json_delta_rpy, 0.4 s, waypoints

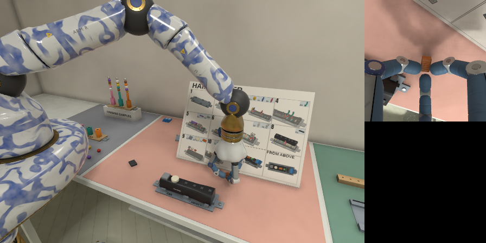R 351 -455 29, 1 -1 -100, 5 -100 1, 12, tips 0 -15 132, 13 9 132, -10 6 130. Base. Camera -145 -545 467, 81 40 -44, 43 -90 -2

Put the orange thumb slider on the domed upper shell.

{"arm": {"position": {"x": -47.3, "y": 47.5, "z": 42.9}, "rotation": {"roll": 0.1, "pitch": 0.0, "yaw": 28.8}, "grip": 0.00, "thumb": {"thumb_x": 0.0, "thumb_y": 2.9, "thumb_z": -1.7}, "index": {"index_x": -2.6, "index_y": -3.5, "index_z": -2.6}, "middle": {"middle_x": 0.3, "middle_y": -0.1, "middle_z": -0.2}}}
